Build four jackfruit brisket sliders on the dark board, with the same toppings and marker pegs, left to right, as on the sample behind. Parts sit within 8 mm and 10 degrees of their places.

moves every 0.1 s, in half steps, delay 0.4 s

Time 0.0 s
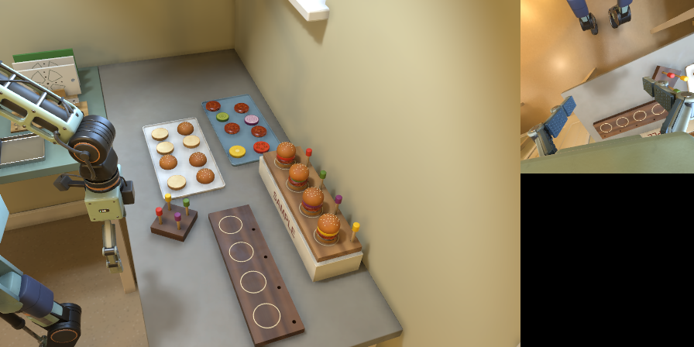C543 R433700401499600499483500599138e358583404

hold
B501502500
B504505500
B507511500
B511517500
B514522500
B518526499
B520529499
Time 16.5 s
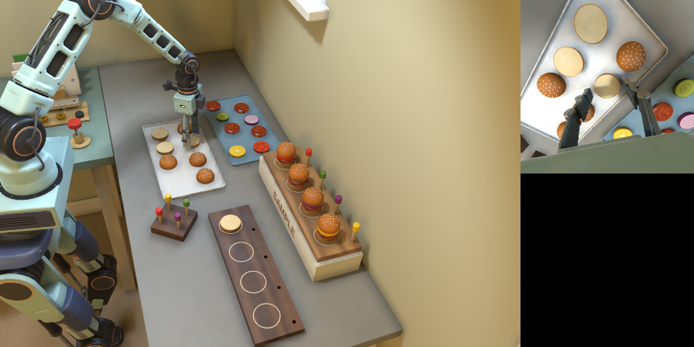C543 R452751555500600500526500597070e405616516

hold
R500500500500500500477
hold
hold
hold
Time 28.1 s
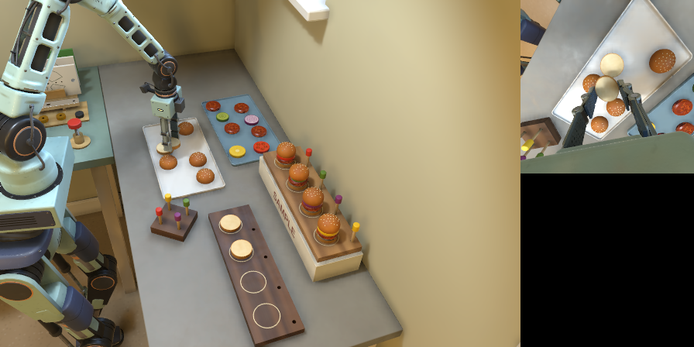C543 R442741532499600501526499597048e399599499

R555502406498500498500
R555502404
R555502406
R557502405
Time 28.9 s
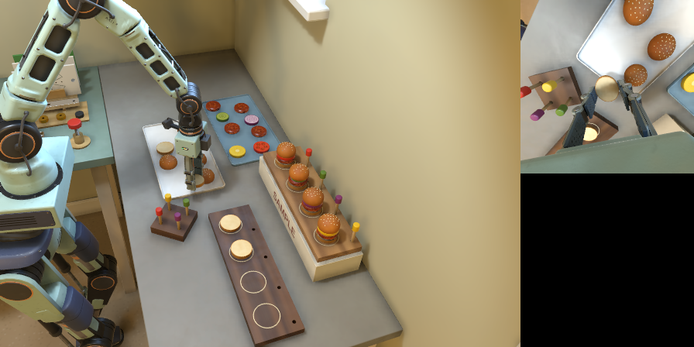C543 R465741490500600501526499597048e414599480

R555502406
R555502406
R555500406
R553500406
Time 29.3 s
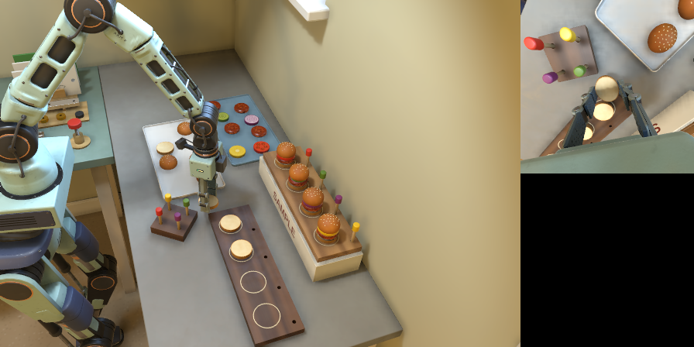C543 R476742469500600501526499597048e422603470

R555502404
R555502404
R555502406
R555500406
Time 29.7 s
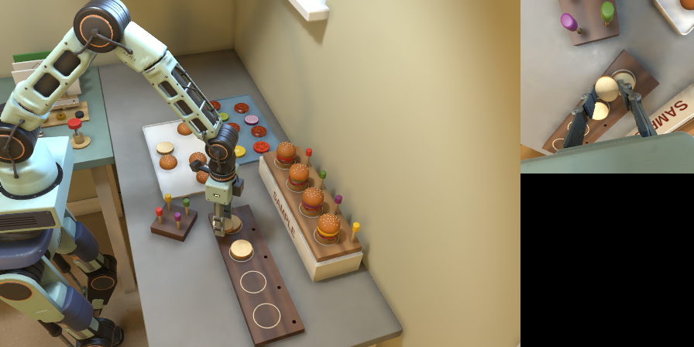C543 R488742449499600501526499597048e429608459

R547506417498500498500
R539512432
R524512459
R510508483
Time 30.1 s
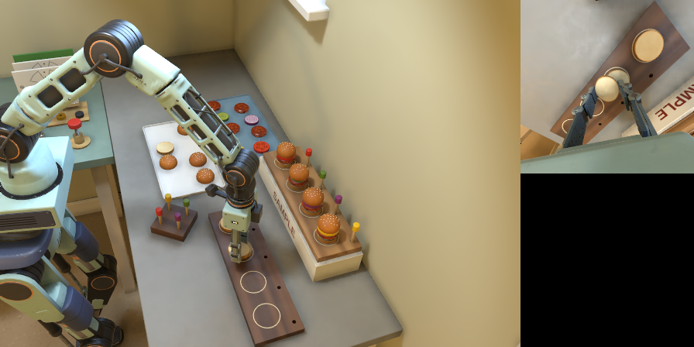C543 R498743430499600501526499597048e435614451

R503506496
hold
hold
hold
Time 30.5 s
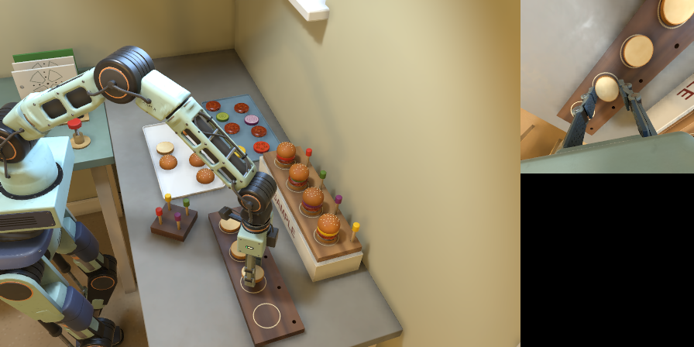C543 R506745415500600501526499597048e440623443

R500514500
R502526500
R502524500
R500514500
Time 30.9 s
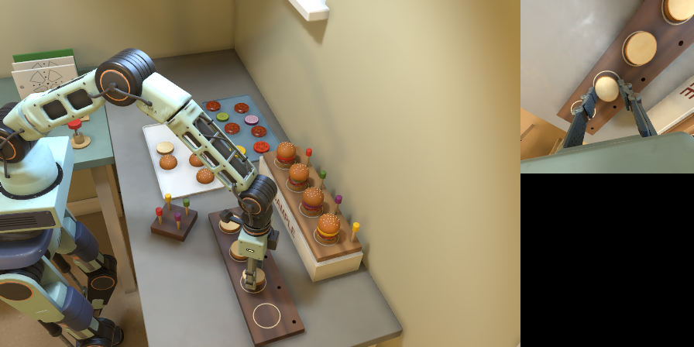C543 R506746415500600500526500597048e440623443

hold
hold
R498504500500500502522
hold
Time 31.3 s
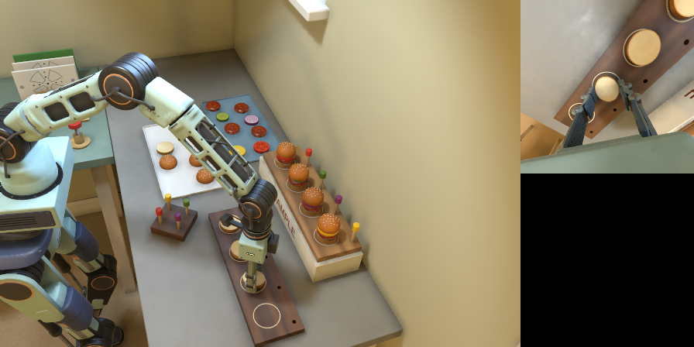C543 R506750415500600500526500597048e441625442

R500502500500500500500
hold
hold
hold
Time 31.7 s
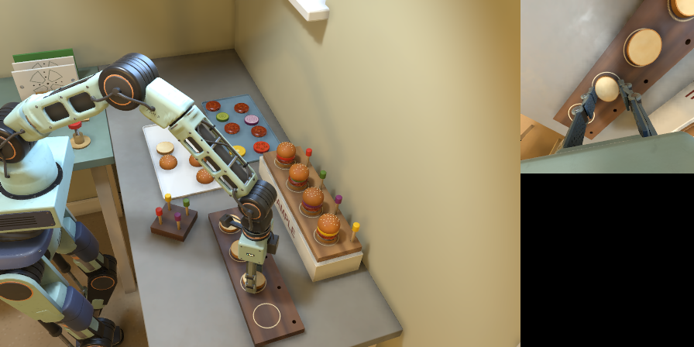C543 R506750415500600500526500597054e442625442

R500490500e499496510
R500474502
R492454515
R478436531500502500500
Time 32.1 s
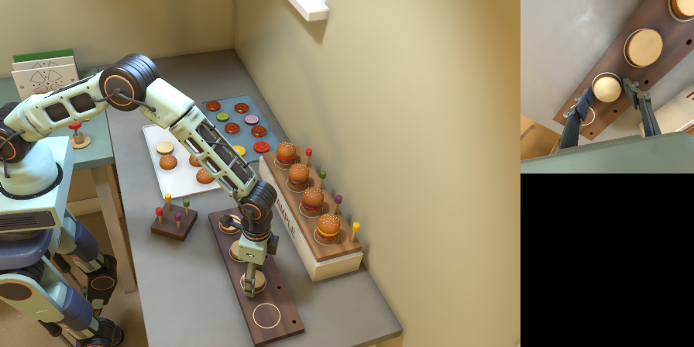C543 R506750415500600500526500597070e441625442

R464434556
R454450577500504500500
R448466590500504502500
R446480592500504502500
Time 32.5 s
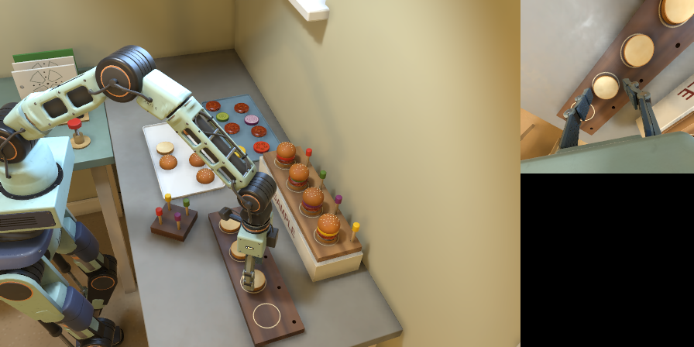C543 R504741418500600500526500597070e437618446

R443488593502504502500
R443494593502504502500
R445498596502504502500
R445500596500504502500
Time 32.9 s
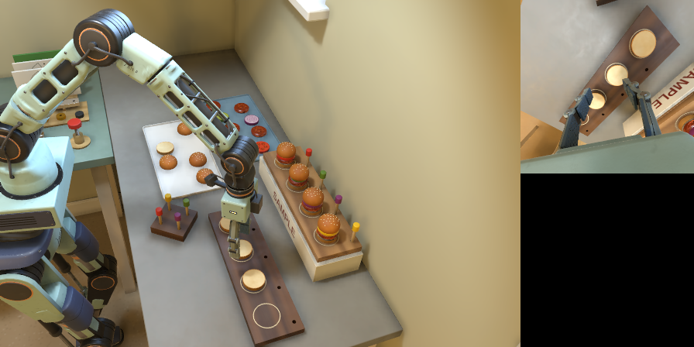C543 R495733434501600500528500596070e430608454

R443500593500504500500
R443500593502506500500
R443500593
R443500595502504502500
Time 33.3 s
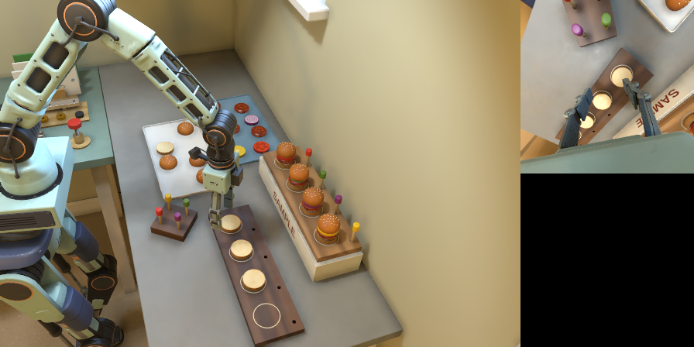C543 R483731455500600500532500595070e420600464

R443500593500504502500
R443500593500504502500
R445500594502504500500
R443500595502506500500
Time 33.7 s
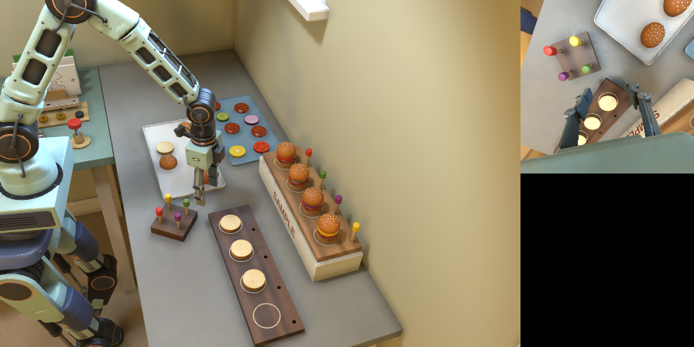C543 R470731478500600500535500594070e410595474

R443500595
R443500593502504502500
R443500595502504502500
R443500595500504500500
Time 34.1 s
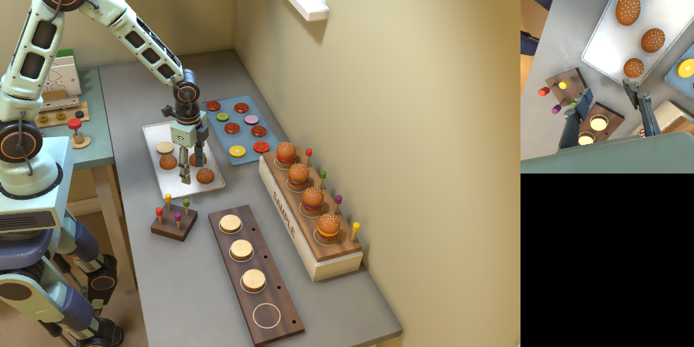C543 R459731496500600500538500592070e404594480

R445502596500504500500
R445508594502504500500
R448520590502504502500
R448534586502504502500e484526558
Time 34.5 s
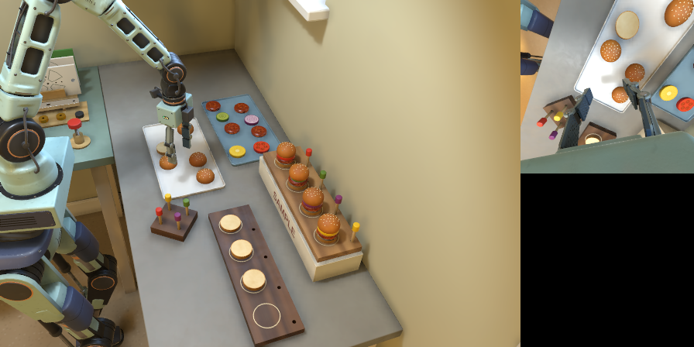C543 R446731520500600499542500591070e396594490

R459546569502504500500e491530557
R476552541
R492544517
R499524504
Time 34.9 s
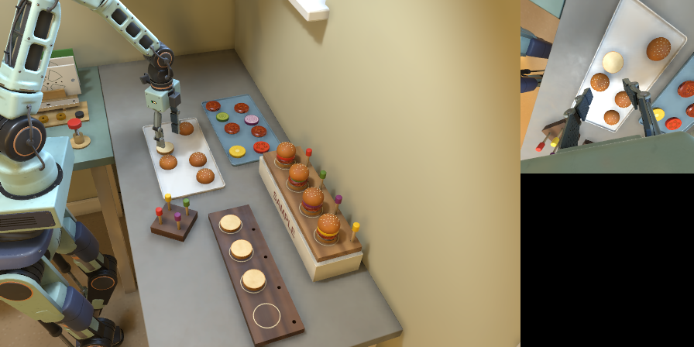C543 R436734537500600500544501590070e392596498

R500508500
hold
hold
hold
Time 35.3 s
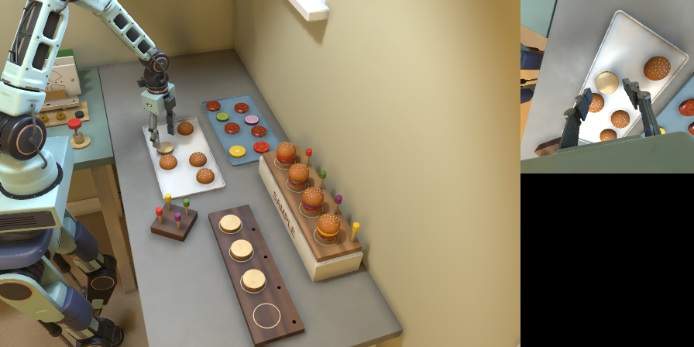C543 R431744545500600500545500589070e392602508

R500510500
R500522500
R500534500
R500538500
R500530500
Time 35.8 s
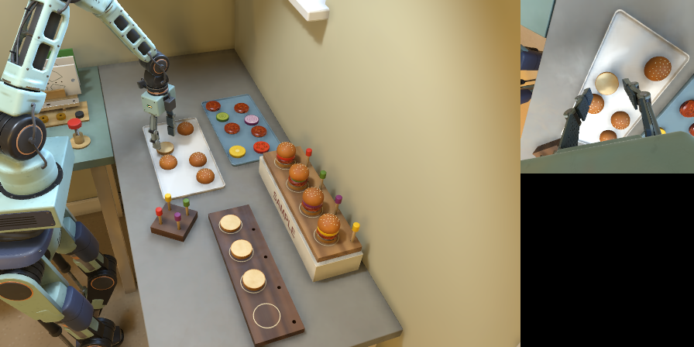C543 R431745545500600500545500589070e393603508

R502518500
hold
hold
hold
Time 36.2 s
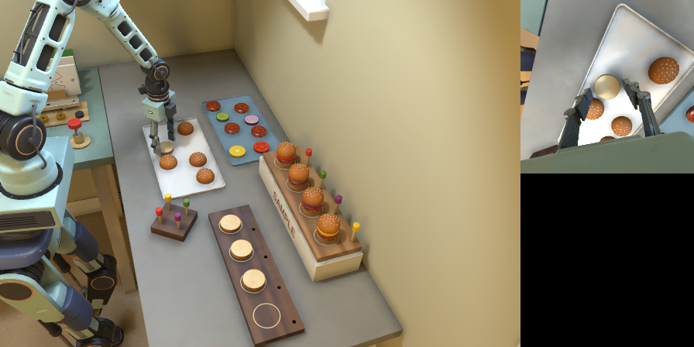C543 R431751545500600500545500589070e396606512

R500500500500500500477
hold
hold
hold
hold
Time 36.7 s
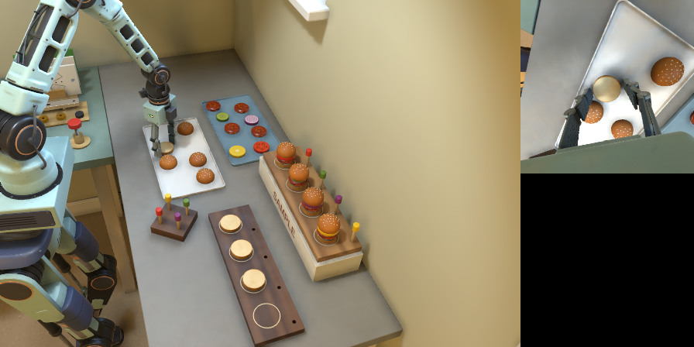C543 R431753545500600500545500589070e397608513

hold
R498492500500500500492
R498478500
R503454492
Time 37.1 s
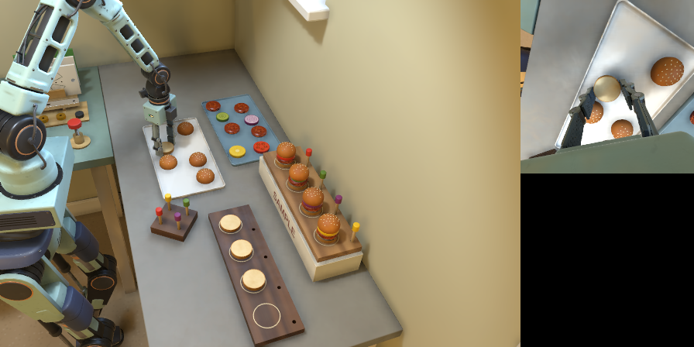C543 R431753545500600500545500589054e397608513

R511430481
R521422462
R532432440
R542446423
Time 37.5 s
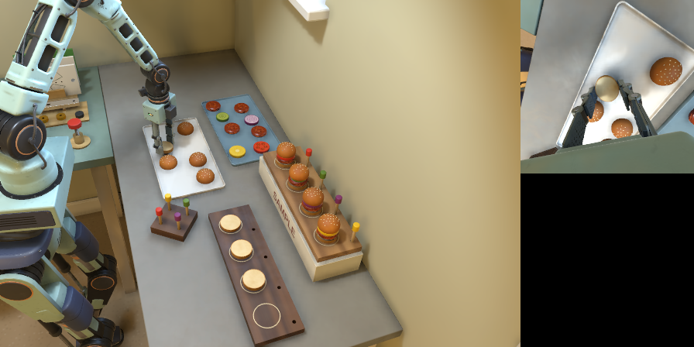C543 R431750545500600500545500589047e395605510

R547460415
R550474412
R552484408498500500500
R552490410
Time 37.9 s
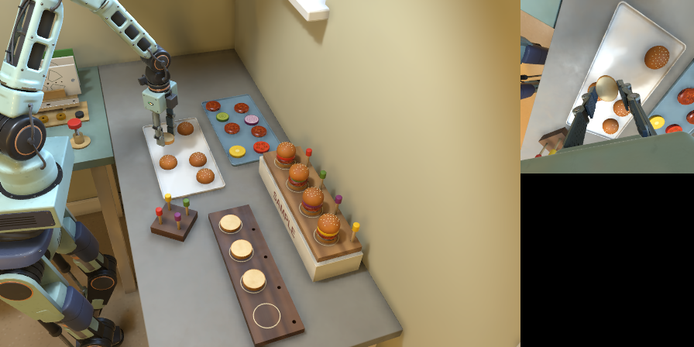C543 R437735535500600501545499589045e392595497

R552494408
R552498408
R553502406
R552504408
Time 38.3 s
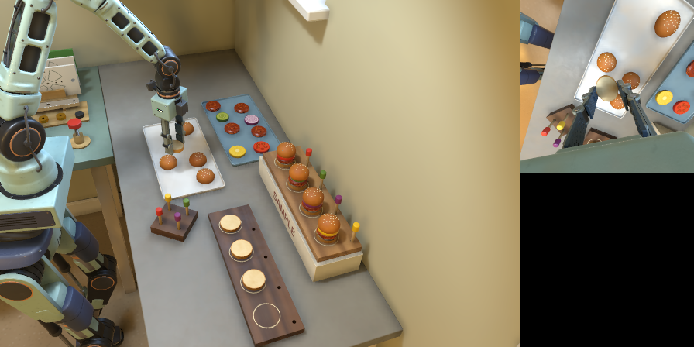C543 R447729516500600501545499589045e396592487

R552504408
R552506408
R550506408
R552504408
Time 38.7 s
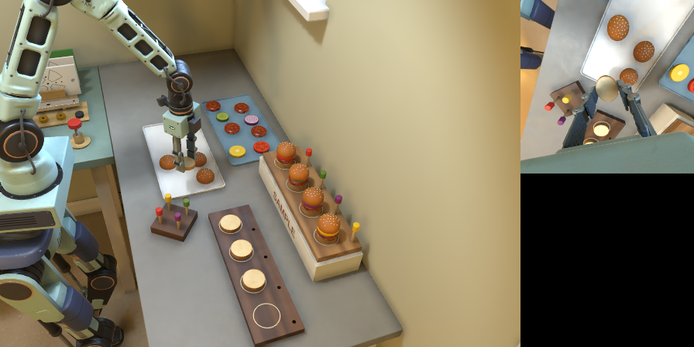C543 R457729498500600501545500589045e400592481

R552504408
R552504408
R552506408
R550504408
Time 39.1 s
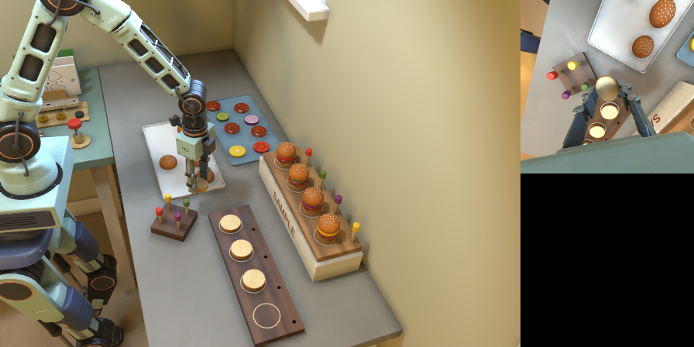C543 R469730475499600501545500589045e410595473

R550504410498500498500
R552504408
R552504408
R553504406
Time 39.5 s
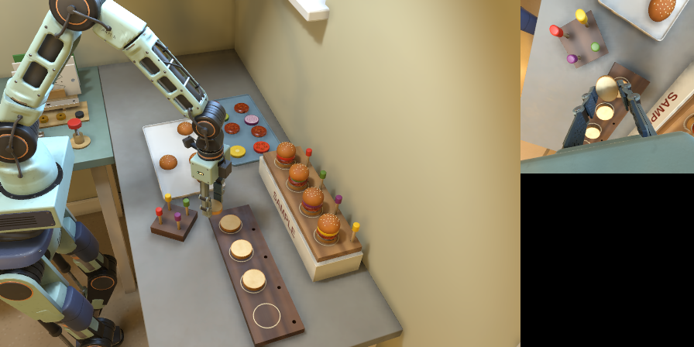C543 R480731455499600501545500589045e419599465

R553504406
R552504408
R552504408
R553506406
